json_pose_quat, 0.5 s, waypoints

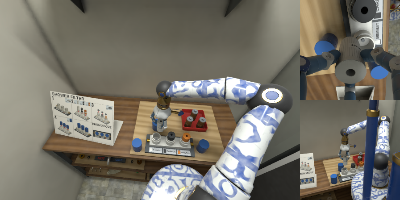R 429 127 197, 0 0 -100, -77 64 0, 34, tips 0 -24 146, 22 13 145, -22 13 146. Base. Head 5 47. Camera 19 157 820, 68 5 -73, 8 -100 0
{"arm": {"position": [0.429, 0.127, 0.197], "rotation": [0.002, -0.425, 0.905, -0.001], "gripper": 0.034, "thumb": [0.000, -0.024, 0.146], "index": [0.022, 0.013, 0.145], "middle": [-0.022, 0.013, 0.146]}, "base": [0.000, 0.000, 0.000], "head": [0.079, 0.822]}

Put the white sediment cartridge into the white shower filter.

{"arm": {"position": [0.396, 0.148, 0.188], "rotation": [-0.001, -0.425, 0.905, 0.005], "gripper": 0.019, "thumb": [0.000, -0.009, 0.140], "index": [0.003, 0.003, 0.137], "middle": [-0.001, 0.001, 0.135]}}
